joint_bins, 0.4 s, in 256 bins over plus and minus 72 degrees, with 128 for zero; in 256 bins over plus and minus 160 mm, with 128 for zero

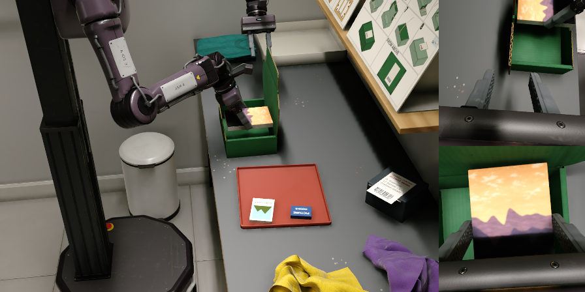R joints 14 28 -53 101 -15 -70 71, 459 -65 897, 46 1 -89, 2 -100 0, 100. L joints 58 45 -69 75 -65 16 24, 540 153 1001, 1 -63 -78, -100 -1 0, 44. Torso joints 890. Base. Camera 276 -1600 1870, 5 82 -57, 100 -9 -4

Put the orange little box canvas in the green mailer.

133 127 116 115 139 138 127 222 128 128 128 128 128 128 128 103 128 128 128 128
